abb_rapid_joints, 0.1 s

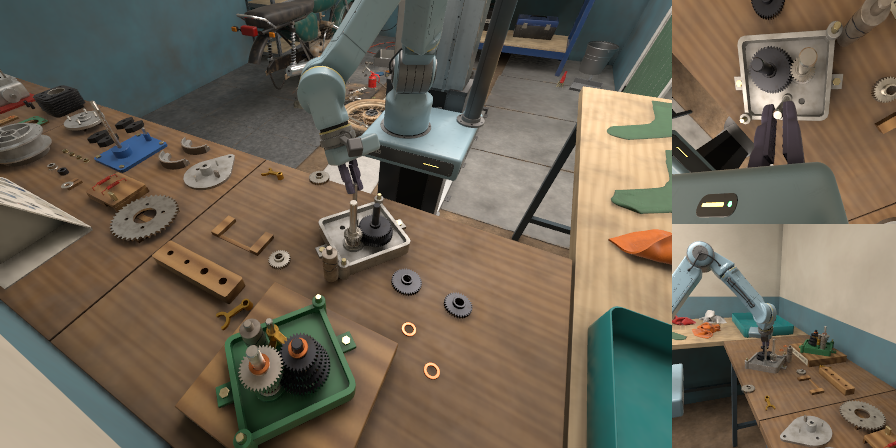R joints -23 32 -36 112 49 61 47, 566 54 133, 23 44 -87, 88 -48 0, 9. Torso joints 523. Base. Camera 1006 273 538, -60 -35 -72, -48 88 -3
MoveAbsJ [-23.0,32.0,-36.1,111.9,49.5,60.8,47.0], vmax, fine, tool0;
g_MoveTo 8.6;
Set_torso [523.3];
Set_base [0.0,0.0,0.0];

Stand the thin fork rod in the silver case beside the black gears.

MoveAbsJ [-22.0,33.7,-34.9,112.7,52.4,59.5,44.5], vmax, fine, tool0;
g_MoveTo 0.2;
Set_base [-0.1,0.0,0.0];
